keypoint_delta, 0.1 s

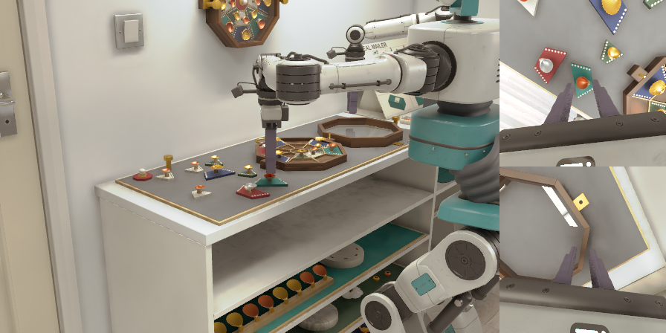R 356 476 2026, 0 100 0, -6 0 100, 27. L 50 490 1449, 0 100 0, -1 0 100, 42. Base. Camera 550, 0 32 95, 100 1 0

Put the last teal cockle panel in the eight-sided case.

R500500500 L500504501499500499500500499 B500500500
